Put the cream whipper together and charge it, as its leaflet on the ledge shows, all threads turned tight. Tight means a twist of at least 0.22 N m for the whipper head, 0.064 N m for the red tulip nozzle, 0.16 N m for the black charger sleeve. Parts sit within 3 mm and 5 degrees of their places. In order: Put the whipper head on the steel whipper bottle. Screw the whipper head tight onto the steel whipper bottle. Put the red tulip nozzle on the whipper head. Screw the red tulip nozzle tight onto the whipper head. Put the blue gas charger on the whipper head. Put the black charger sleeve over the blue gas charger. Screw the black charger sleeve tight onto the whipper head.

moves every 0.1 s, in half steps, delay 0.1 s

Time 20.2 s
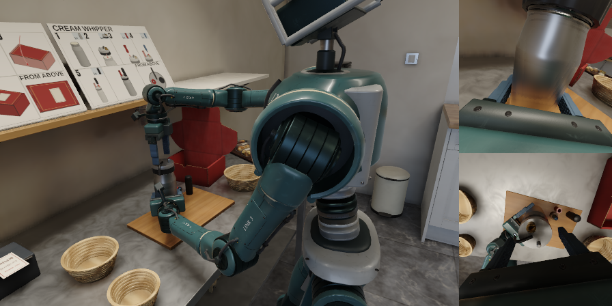C520 R436593489500600500507500600088e502550522 L435630495477510597597500523078e495610386

R500498500500388500500
R500498500500388500500
R500500500498388499500
R502508501498390499500
R502538501500400500500
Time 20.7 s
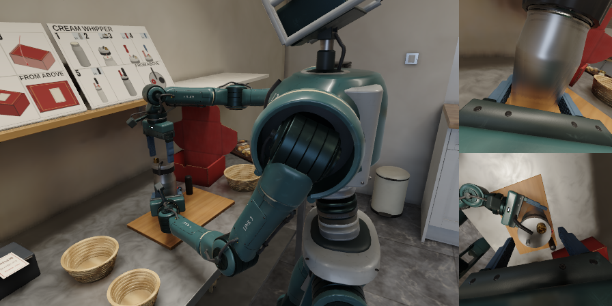C520 R436593489500600500418500558088e502549523 L435630495477510597597500523078e495610386

R502568501500416500481
R500554500500450500500
R500520500
hold
R497502501500508500500
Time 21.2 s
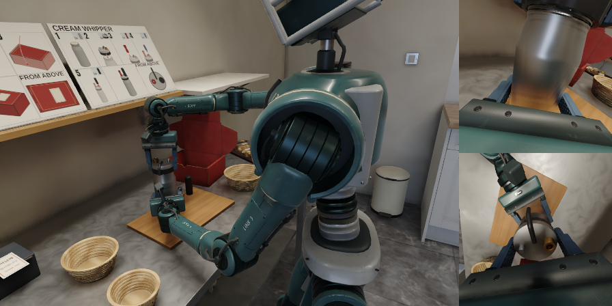C520 R436602489500600500400500501075e503552523 L435630495477510597597500523078e495610386

R497502501500550500500
R497502501500596500494
R497502501501618503500
R497502501501622503500
R497502501501622503500
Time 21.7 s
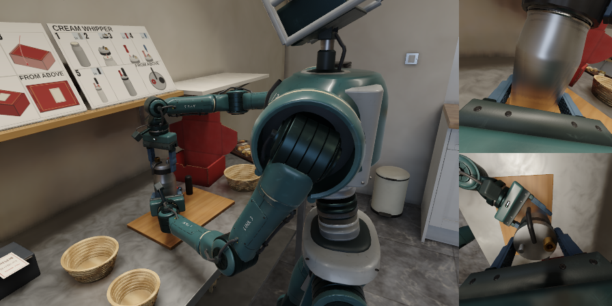C520 R436602489501600500416501554075e503553523 L435630495477510597597500523078e495610386

R497502501502624501500
R496502500502624501500
R496502503502624501500
R496502503502624501500
R496502503504624502500
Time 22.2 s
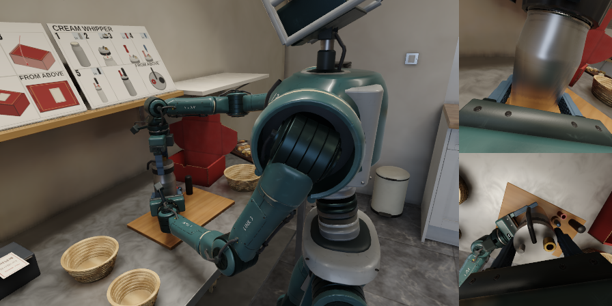C520 R436603489501600499510501599075e503555522 L435630495477510597597500523078e495610386

R497502501504622502500
R496502503502622501500
R496502503502624501500
R497502501502624501500
R499502502502622501500
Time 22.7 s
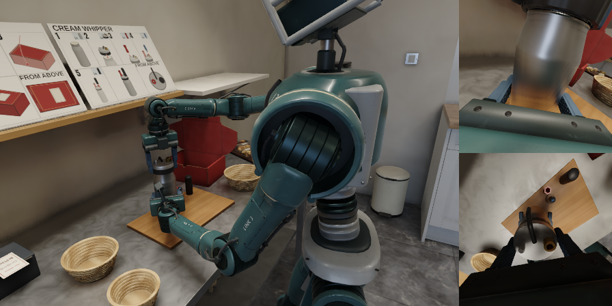C520 R436603489500600499594500535075e503558522 L435630495477510597597500523078e495610386

R498502504502624501500
R498502504500624500500
R498502504500616500500e499520490
R499502502500574500500
R499502502500530500500
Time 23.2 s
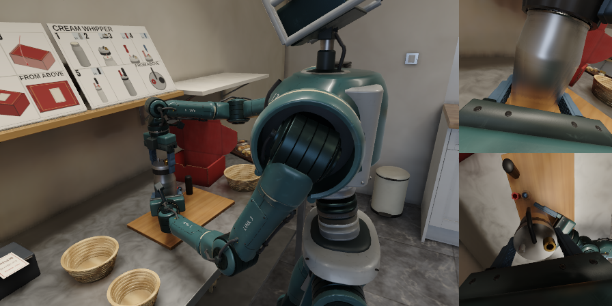C520 R436603489500600499575500434075e503562520 L435630495477510597597500523078e495609386

R499502502500508500500
hold
R499502502500502500513
hold
hold
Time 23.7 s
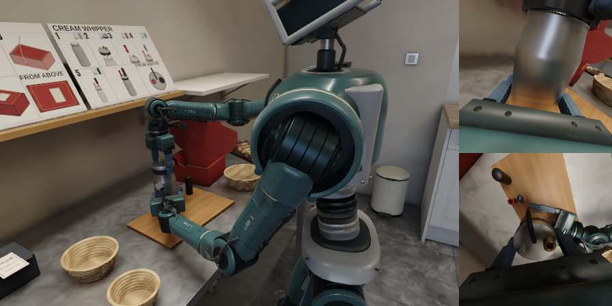C520 R436603489500600500566500425076e503563520 L435630495477510597597500523078e496609386

hold
R500492500500496500500
R500460500500468500500
R500430500500434500500
R500444500500406500500e492448510
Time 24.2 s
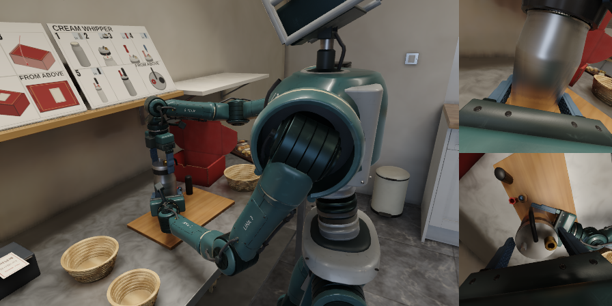C520 R436600489500600500573500431088e502561520 L435630495477510597597500523078e496609386

R500480500500392500500e499462511
R500500500500384500500
R500500500500382500500
R500498500500382500500
R502500501500382500500
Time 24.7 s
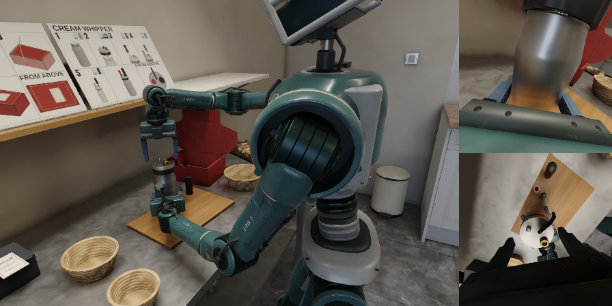C520 R436593489500600500598500522088e502553522 L435630495477510597597500523078e496610386

R500500500500382500500
R500500500500382500500
R500500500498382499500
R502500501498382499500
R500500500500382500500
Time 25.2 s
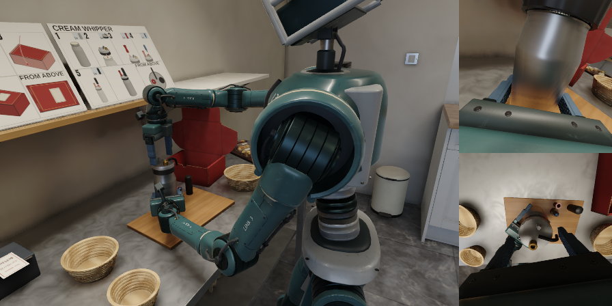C520 R436593489500600500527500596088e502551523 L435630495477510597597500523078e496610386

R501500498500382500500
R501500498500382500500
R500500500500382500500
R500500500500382500500
R500500500500382500500
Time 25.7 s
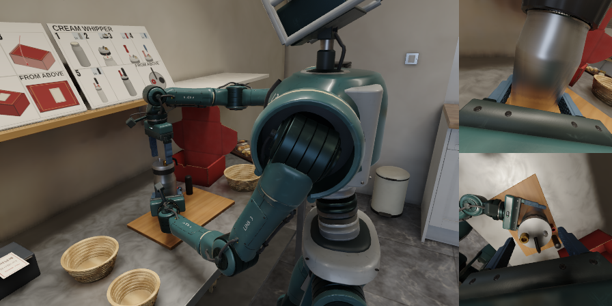C520 R436593489500600500427500568088e502549523 L435630495477510597597500523078e496610386

R502500501498382499500
R501498503498382499500
R499498502500382500500
R500500500500382500500
R501500498500382500500
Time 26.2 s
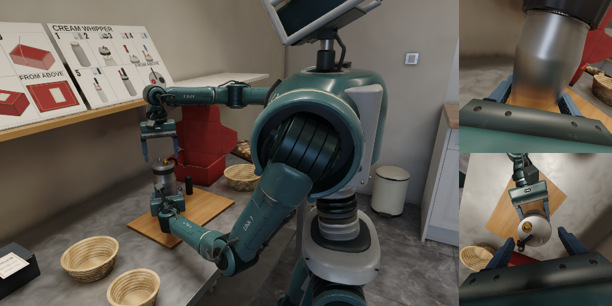C520 R436593489500600500406500467088e502547523 L435630495477510597597500523078e496610386

R500500500500382500500
R500500500500382500500
R500506500500384500500
R500538500500396500500
R502568501501416498481
